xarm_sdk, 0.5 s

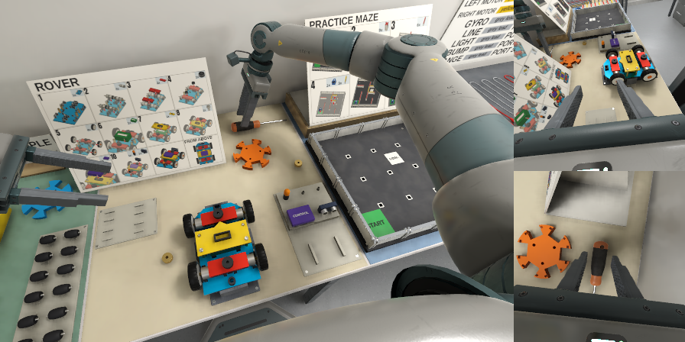R 740 -147 51, 0 30 -95, 100 -1 0, 48. L 463 200 196, 0 -82 -57, -100 0 0, 70. Base. Camera 127 -19 588, 57 -17 -80, -27 -96 0
right.set_servo_cartesian([739.6, -146.5, 50.6, -179.7, -17.6, 89.1])
right.set_gripper_position(322)
left.set_servo_cartesian([462.6, 200.3, 195.6, 179.9, -55.1, -90.2])
left.set_gripper_position(464)
base.move(0.0, 0.0, 0.0)

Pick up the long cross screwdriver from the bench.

right.set_servo_cartesian([740.1, -146.4, 14.8, -179.8, -17.6, 89.2])
left.set_servo_cartesian([462.4, 200.3, 195.7, 180.1, -55.1, -90.3])
base.move(-0.1, 0.0, 0.0)
